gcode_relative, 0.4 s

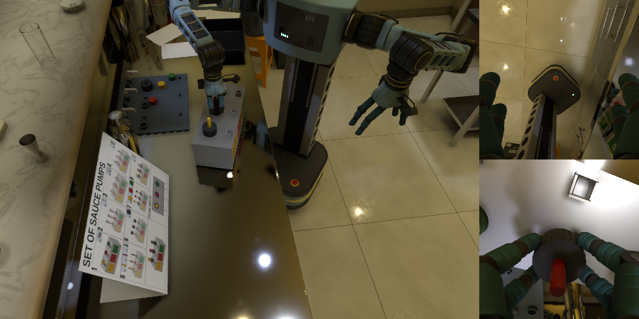R 451 -152 161, 0 0 -100, 76 65 0, 34, tips 18 -25 131, 19 25 131, -19 24 131, -19 -24 131. L 422 380 337, 0 0 -100, 73 -69 0, 112, tips 19 66 131, 19 -66 131, -19 -66 131, -19 66 131. Base. Camera 1162 379 1000, -52 -31 -80, -51 86 0

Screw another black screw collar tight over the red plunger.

T1 G91 G1 X-0.8 Y0.0 Z-0.5 A-0.1 B0.1 C-44.4 S15.7
T1 M100 (thumb) 0.0 6.4 -2.1
T1 M100 (index) 0.0 -9.2 -4.0
T1 M100 (middle) 0.0 -8.4 -4.0
T1 M100 (ring) 0.0 9.6 -3.0
